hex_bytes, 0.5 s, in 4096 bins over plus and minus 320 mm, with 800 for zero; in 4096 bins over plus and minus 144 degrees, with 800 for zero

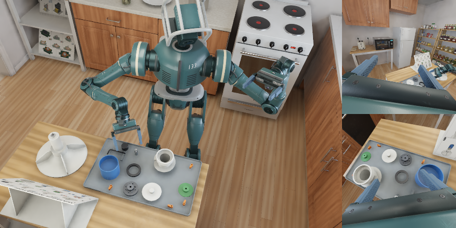R -160 1204 831, 22 77 -60, -94 0 -34, 110. L 383 816 839, -70 7 -71, -69 17 70, 110. Base. Camera 1394, 3 76 65, 100 -4 0

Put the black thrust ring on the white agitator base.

6FC7EA9607FB82F80737D800800800800800800000800800800
